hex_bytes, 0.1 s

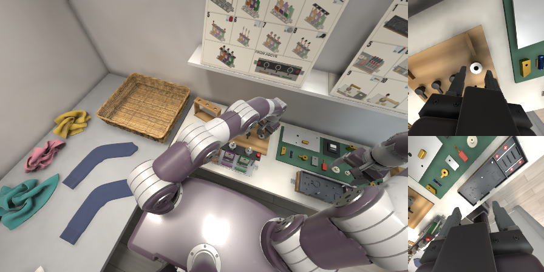R 522 604 193, 0 100 1, 59 1 -80, 74. L 318 758 468, 7 100 5, 63 0 -78, 45. Base. Camera 819, 0 86 51, 100 0 0

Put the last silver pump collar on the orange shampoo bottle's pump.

800800800800800800372800800800800800800852800800800
